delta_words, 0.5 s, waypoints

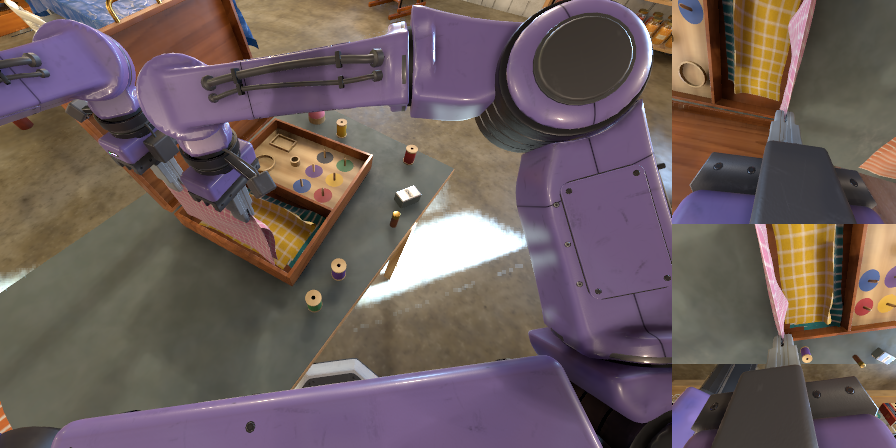R -158 384 270, 0 100 0, 45 0 89, 2. L -291 384 337, 0 100 0, -45 0 -89, 2. Base. Camera 583, 0 84 54, 100 0 0

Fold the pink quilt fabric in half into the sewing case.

R right 27 down 1 away 41 tipaway 0 open 1 L right 29 down 1 away 44 tipaway 0 open 1 B500500500
